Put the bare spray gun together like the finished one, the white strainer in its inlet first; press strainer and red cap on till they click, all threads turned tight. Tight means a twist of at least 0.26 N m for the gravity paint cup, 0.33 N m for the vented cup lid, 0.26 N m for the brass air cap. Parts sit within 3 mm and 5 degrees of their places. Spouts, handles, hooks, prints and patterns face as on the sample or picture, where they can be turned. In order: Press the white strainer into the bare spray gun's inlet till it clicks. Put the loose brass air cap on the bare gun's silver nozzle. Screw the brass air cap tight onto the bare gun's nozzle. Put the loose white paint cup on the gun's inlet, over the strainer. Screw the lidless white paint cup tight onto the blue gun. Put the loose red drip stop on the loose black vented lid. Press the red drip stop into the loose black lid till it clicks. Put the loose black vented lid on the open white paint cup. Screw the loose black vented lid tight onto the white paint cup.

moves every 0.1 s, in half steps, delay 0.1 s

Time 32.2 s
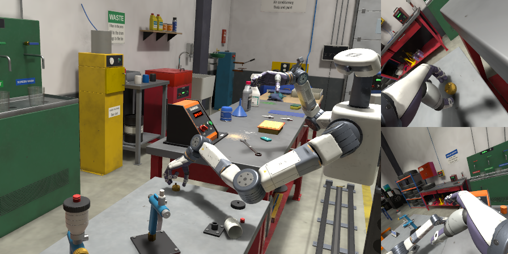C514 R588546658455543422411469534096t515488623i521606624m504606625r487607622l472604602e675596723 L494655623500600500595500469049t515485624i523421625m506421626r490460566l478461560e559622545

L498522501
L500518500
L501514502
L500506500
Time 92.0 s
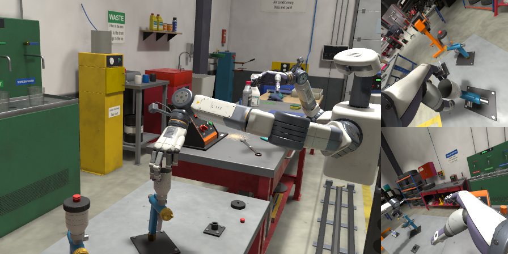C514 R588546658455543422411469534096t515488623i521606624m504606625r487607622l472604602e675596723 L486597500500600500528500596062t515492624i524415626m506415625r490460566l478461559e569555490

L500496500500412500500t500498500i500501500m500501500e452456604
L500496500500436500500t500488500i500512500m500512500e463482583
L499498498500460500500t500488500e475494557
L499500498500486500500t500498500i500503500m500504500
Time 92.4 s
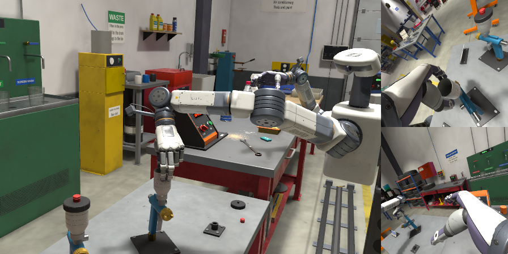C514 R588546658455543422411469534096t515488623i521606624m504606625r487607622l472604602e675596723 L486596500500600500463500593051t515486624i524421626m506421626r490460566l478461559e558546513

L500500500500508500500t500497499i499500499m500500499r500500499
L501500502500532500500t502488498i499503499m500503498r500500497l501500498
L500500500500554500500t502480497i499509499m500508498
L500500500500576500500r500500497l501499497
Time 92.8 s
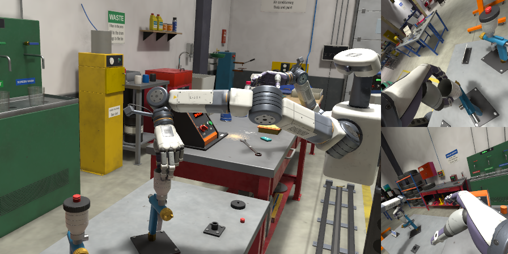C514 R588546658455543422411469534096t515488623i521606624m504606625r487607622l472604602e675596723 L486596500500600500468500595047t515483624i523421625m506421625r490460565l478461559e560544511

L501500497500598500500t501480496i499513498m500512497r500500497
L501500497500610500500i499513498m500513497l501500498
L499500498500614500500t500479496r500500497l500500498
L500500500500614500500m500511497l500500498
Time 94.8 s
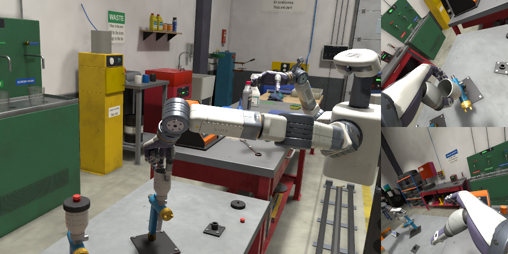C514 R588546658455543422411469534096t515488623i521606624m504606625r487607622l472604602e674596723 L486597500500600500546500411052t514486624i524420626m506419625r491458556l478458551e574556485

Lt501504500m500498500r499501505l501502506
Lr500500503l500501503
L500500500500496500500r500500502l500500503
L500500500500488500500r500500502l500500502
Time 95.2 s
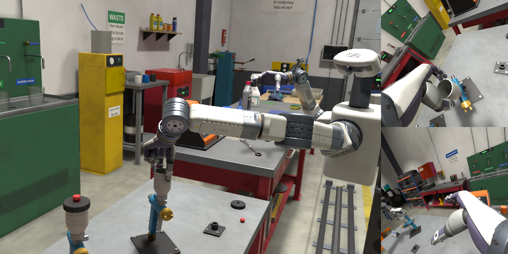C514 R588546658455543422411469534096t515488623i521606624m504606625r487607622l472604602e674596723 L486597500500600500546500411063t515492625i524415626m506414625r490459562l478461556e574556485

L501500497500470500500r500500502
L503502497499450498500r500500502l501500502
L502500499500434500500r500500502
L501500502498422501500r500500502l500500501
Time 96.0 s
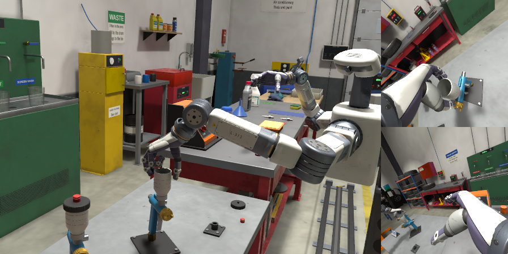C514 R588546658455543422411469534096t515488623i521606624m504606625r487607622l472604602e674596723 L486597501501600500598499479063t515492625i524415626m506414625r490460566l478461559e584576474

L501496497498392501500e500418506
L502500499500392500500
L499498498501388502500
L498500501500388500500
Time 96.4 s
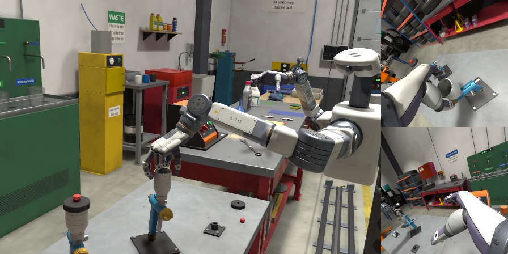C514 R588546658455543422411469534096t515488623i521606624m504606625r487607622l472604602e674596723 L486597500500600500585500552063t515492625i524415626m506414625r490460566l478461559e581556479

L497500503500388500500
L499500503500390500500
L498500501500390500500
L498500501500400500500
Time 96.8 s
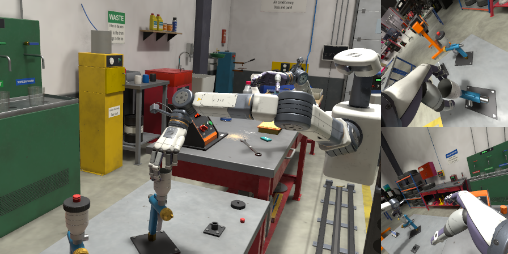C514 R588546658455543422411469534096t515488623i521606624m504606625r487607622l472604602e674596723 L486597500500600500523500597063t515492625i524415626m506414625r490460566l478461559e569541499

L498500501500418500500t500498500i499502500m500502500
L500500500500442500500t500488500i499512500m500512500
L502500499500464500500m500512500
L501500497500488500500t500490500i500506500m500507500
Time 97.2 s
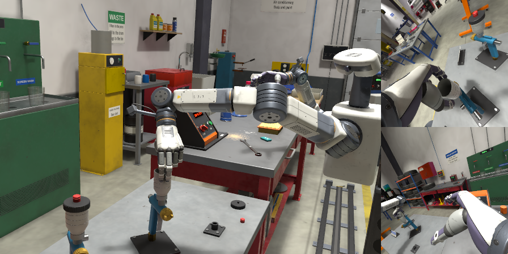C514 R587546658455543422411469534096t515488623i521606624m504606625r487607622l472604602e674596723 L486597501500600500474500596056t515489625i524418626m506418625r490460566l478461559e561543510

L500498500500508500500t500500499i500499499m500499499
L501498502500534500500t501491498i499503499m500503498r500500497l501500498
L500500500500556500500t501483497i499508499m500507498
L501500497500580500500t500483497i499509499m500509498r500500497l501500497
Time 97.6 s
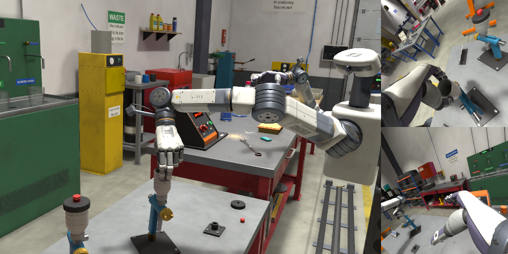C514 R587546658455543422411469534096t515488623i521606624m504606625r487607622l472604602e674596723 L486597500500600500477500597047t516483624i524422625m506421625r490460565l478461559e562542509

L501498497500600500500t500480496i499513498m500513497r500500497
L502500499500610500500t500479496r500500497l501500498
L502500499501614502500r500500497l500500498
L502498499501616502500m500511498r500500497l500500498
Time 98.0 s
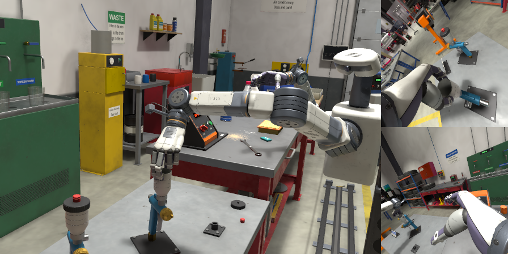C514 R588546658455543422411469534096t515488623i521606624m504606625r487607622l472604602e674596723 L486597500501600500540500591044t516483624i523424625m506424625r490460561l479460556e573544491

L502500499500614500500l500500498
L500500500500612500500r500499497l500499498
L500500500500608500500
L500500500500604500500
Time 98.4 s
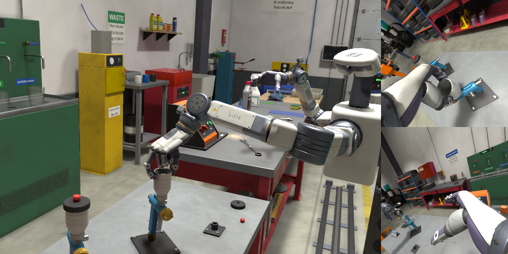C514 R588546658455543422411469534096t515488623i521606624m504606625r487607622l472604602e674596723 L486597500500600500594500534044t516483624i524424625m506423625r491460558l479460553e584565475

L500500500500602500500r499499499l500499499
L501502497500600500500e503462501
L503500497500592500500
L501500497500588500500r500498499l500499499
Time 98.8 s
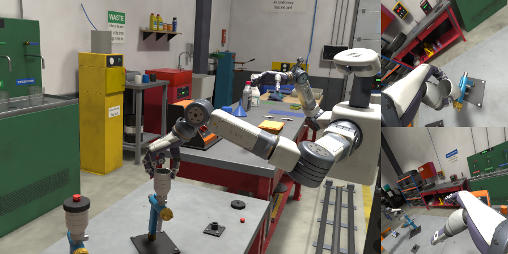C514 R588546658455543422411469534096t515488623i521606624m504606625r487607622l472604602e674596723 L486597500501600500593500463044t515483624i523424625m506424625r490458557l478459552e584573474

L499500498500584500500
L499500498500576500500
L498500501500564500500t500489498i500506499m500506498r500501500
L498500501500544500500t499500500i500501500m500501500l500501501
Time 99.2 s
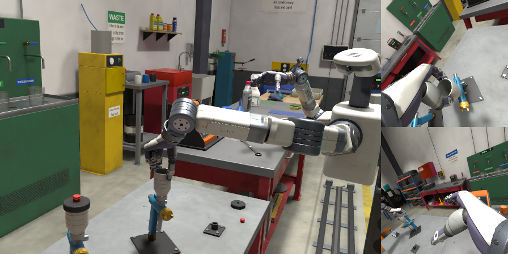C514 R588546658455543422411469534096t515488623i521606624m504606625r487607622l472604602e674596723 L486597500500600500557500418044t516482624i524424625m506423626r490457556l478458551e578557481

L501500502500526500500t499502500i500498500m500498500
Lt499503500i499495500m500495500
L500500500499498498500t499508500i500491500m500491500r500501502l500500501
L500500500499486498500t499508500i500493500r500501504l501502503
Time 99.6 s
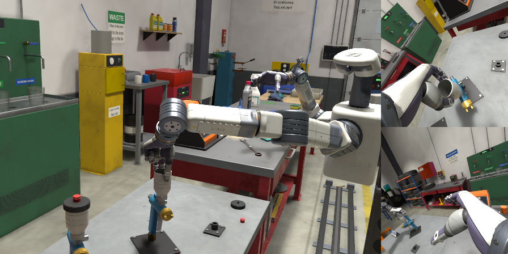C514 R588546658455543422411469534096t515488623i521606624m504606625r487607622l472604602e674596723 L486597500500600500538501408051t516486624i523420625m506420626r490458556l478459552e572555487

L502502499499470498500t499505500m500496500l501501503
L503502497500450500500r500501506l501501505
L503502497500432500500t500499500l501501504e554552441
L503500501500422500500r500500504l501501504
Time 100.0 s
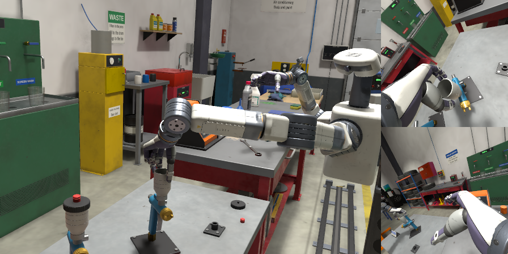C514 R588546658455543422411469534096t515488623i521606624m504606625r487607622l472604602e674596723 L486597500500600500561500421063t515493624i524415625m506414626r490460562l478460556e580560478

L499500503500416500500r500500502l500500502
L497500503498408501500r500500502
L496498501498400501500l500500501
L498496501498394501500
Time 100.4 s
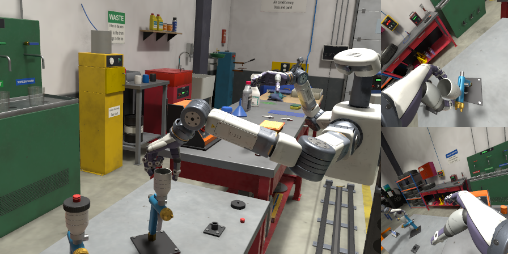C514 R588546658455543422411469534096t515488623i521606624m504606625r487607622l472604602e674596723 L486597500500600500595500470062t515492625i524415625m506414626r490460565l478461559e584577474

L499496498500390500500e499452503
L501498497500390500500e489398517
L500502500500386500500
L499498498498384501500
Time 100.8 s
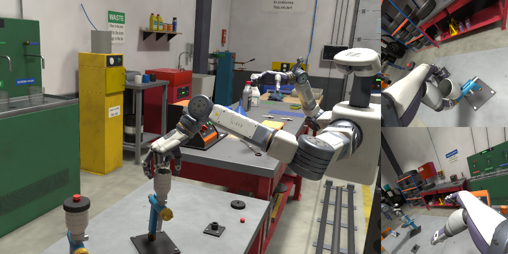C514 R588546658455543422411469534096t515488623i521606624m504606625r487607622l472604602e674596723 L486597500501600500594499535062t515492625i524415625m506414626r490460566l479461560e583567475

L498500501500384500500
L499500503500384500500
L498500501500384500500
L496500501500396500500
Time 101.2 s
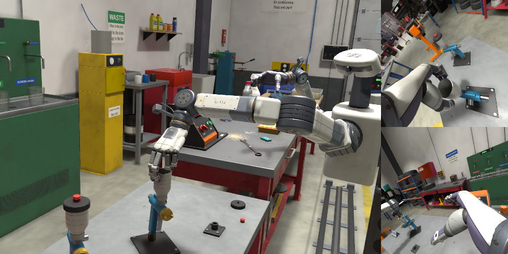C514 R588546658455543422411469534096t515488623i521606624m504606625r487607622l472604602e674596723 L486597500500600500538500593062t515492625i524415625m506414626r490460566l479461560e573545491

L498500501500412500500
L501500502500434500500t500488500i500512500m500512500
L500500500500458500500
L499498498500476500500t500489500i500511500m500511500
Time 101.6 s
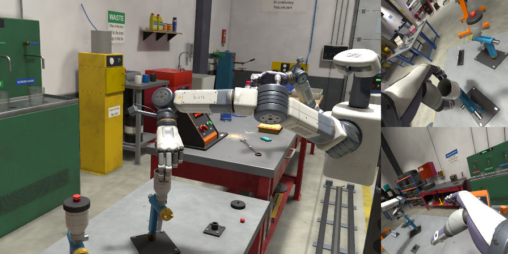C514 R587546658455543422411469534096t515488623i521606624m504606625r487607622l472604602e674596723 L486597501500600500476500597058t515490625i524417625m506417626r490460566l479461560e561543509

L500500500t500500499i500499500m500500499
Lt502491498i499502499m500503498r500500498l500500498
Lt503482497i499506499m499507497r500500497l501500497
Lt502482497i499509499m499509498
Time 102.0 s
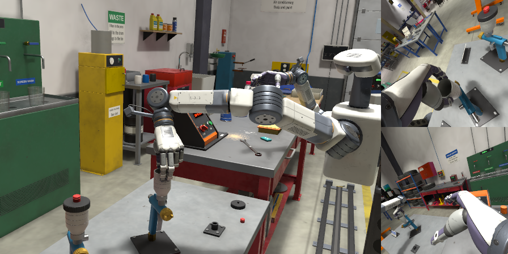C514 R588546658455543422411469534096t515488623i521606624m504606625r487607622l472604602e674596723 L486597500500600500465500594047t515484624i524422626m507422625r490460566l479461559e559545512

Lt502480496i499513498m500513497r500500497l501499497
L501498497500508500500t502480496m500513497r500500497
L500498500500520500500l500500498
L500498500500540500500t501479496r500500497l500500498
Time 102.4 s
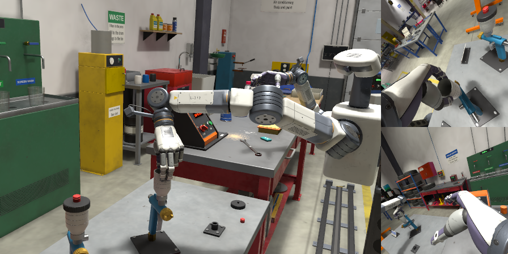C514 R588546658455543422411469534096t515488623i521606624m504606625r487607622l472604602e674596723 L486597500500600500467500595044t515482624i524423625m506423625r490460562l479460556e560544511

L500498500500560500500
L499498498500584500500r500499497l500499498
L499498498500602500500
L502498499501610502500
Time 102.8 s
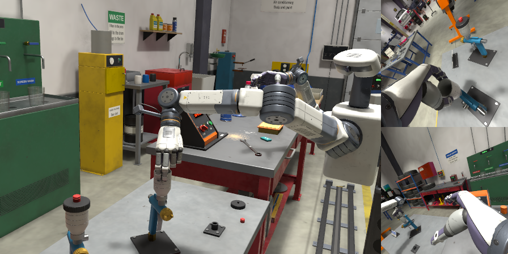C514 R588546658455543422411469534096t515488623i521606624m504606625r487607622l472604602e674596723 L486597500501600500507500600044t515483624i524423625m506424625r490460559l479460553e567542500

L502500499501612502500m500510497r499499499l500499498
L500500500500612500500
L500498500500610500500
L500498500500608500500t501478495r500499499
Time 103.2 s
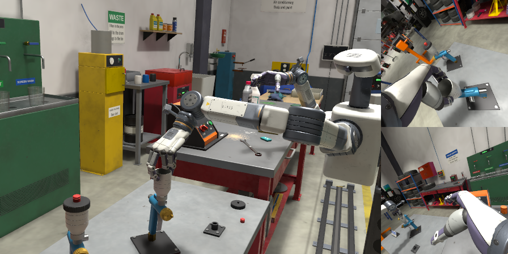C514 R588546658455543422411469534096t515488623i521606624m504606625r487607622l472604602e674596723 L486597500501600500576499565044t516483624i524424625m506424625r490459557l478459551e580554480

L500498500499606503500
L500498500499604503500
L501500502500604500500
L501500502500598500500
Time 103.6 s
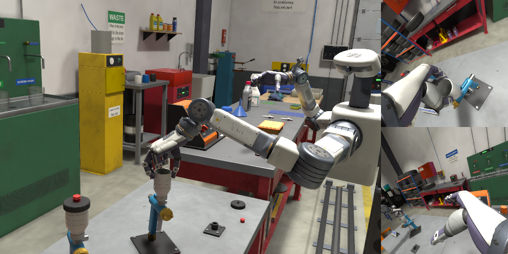C514 R588546658455543422411469534096t515488623i521606624m504606625r487607622l472604602e674596723 L486597500500600500599500487044t515483624i524424625m506424625r490458556l478459551e584576474

L502500499500588500500
L502500499498584501500
L500498500500578500500
L500498500501570502500t501484497i499509499m500509498r500499500
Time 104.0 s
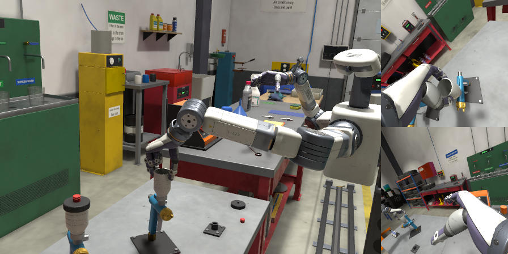C514 R588546658455543422411469534096t515488623i521606624m504606625r487607622l472604602e674596723 L486597500501600499573499432044t515482624i524423625m506423625r490458556l478459551e580560478

L499498503501552502500t500495500i500503500m500503500
L501498502501534502500t499501500i500499500m500499500r500501500
L501498502500518500500t499503500i500497500m500497500r500501500
L501500502500504500500t499504500i500495500m500495500
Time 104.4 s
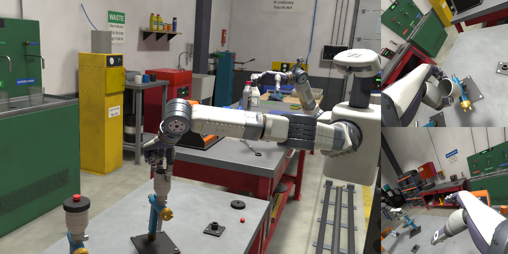C514 R588546658455543422411469534096t515488623i521606624m504606625r487607622l472604602e674596723 L486597500499600500548500413047t516484625i524423625m506423626r490457556l478459551e575556484

L501500502500492500500t499509500i500492500m500491500r500501504l500500503
L502500499499480498500t500508500i500495500m500494500l500501503
L501500497499458498500t500504500r500501507l501502506
L501502497500440500500l500501503
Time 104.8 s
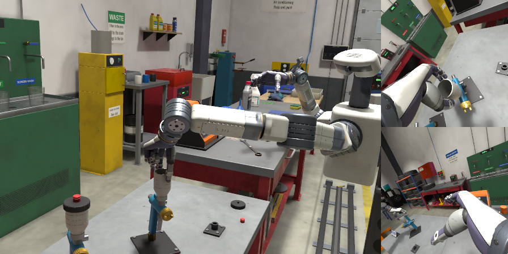C514 R588546658455543422411469534096t515488623i521606624m504606625r487607622l472604602e674596723 L486597500500600500555499416063t515493625i524415625m506415625r490459560l478459554e578557481

L503502501500428500500t500499500r500500504e544568453
L501500502500422500500t500499500r500500502l500500502
L497500503500416500500r500500502
L496498501500404500500
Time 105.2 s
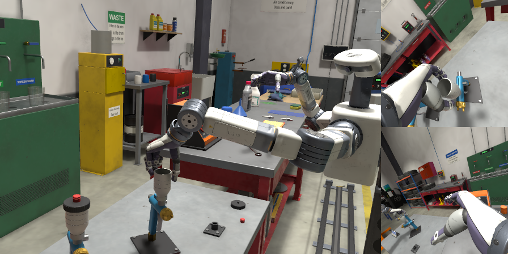C514 R588546658455543422411469534096t515488623i521606624m504606625r487607622l472604602e674596723 L487597500501600500589499454063t515492624i524415625m506414625r490460565l478460557e584573474

L498498501498396501500l500500501
L501498497498392501500l500500501e501454502
L501498497498390501500
L500500500500388500500
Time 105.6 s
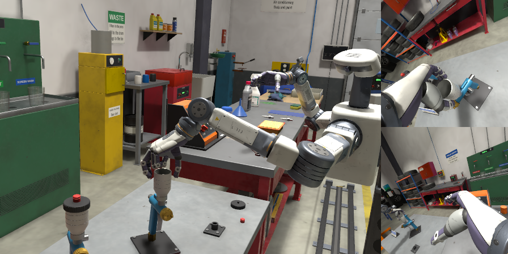C514 R587546658455543422411469534096t515488623i521606624m504606625r487607622l472604602e674596723 L486597500500600500599500515063t515492624i524415625m506414625r490460566l478460558e584573474

L498500501500386500500
L498500501500384500500
L499500503500386500500l501501501
L498500501501386502500
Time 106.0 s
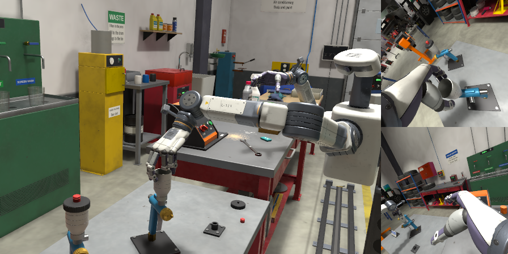C514 R588546658455543422411469534096t515488623i521606624m504606625r487607622l472604602e674596723 L486597500500600500549500587063t515492624i524415625m506414625r490460566l478460559e574544491

L498500501500388500500
L498500501500402500500
L499500503500424500500t500494500i500506500m500506500
L500500500500448500500t500488500i500512500m500512500
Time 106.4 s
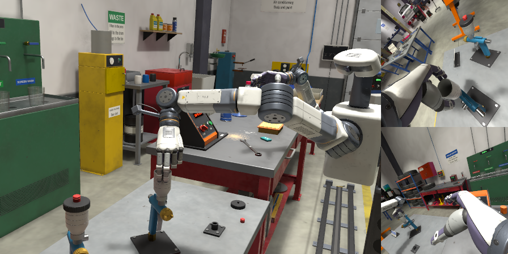C514 R587546658455543422411469534096t515488623i521606624m504606625r487607622l472604602e674596723 L486597501500600500478500598062t515492624i524415625m506415625r490460566l479461560e561543510

L501500497500468500500i500512500m500512500
L501500497500494500500t500499500i499500500m500500499
L500500500500516500500t501495499i499501499m500500498r500500498l500499498
L501500502500542500500t501486498i499505499m500504498r500500497l500500497
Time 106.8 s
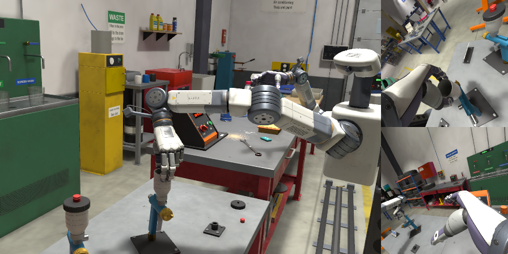C514 R588546658455543422411469534096t515488623i521606624m504606625r487607622l472604602e674596723 L486597500500600500462500592049t515485625i524422626m506422625r490460566l479461560e559544513

L500500500500562500500t501482496i499509498m500508498l501500497
L501498497500586500500t500484497i499509499r500500497l501500497
L501498497500604500500t501481496i499514498m500513498r500500497
L501498497500612500500t501480496m500512498l500500498e573520395
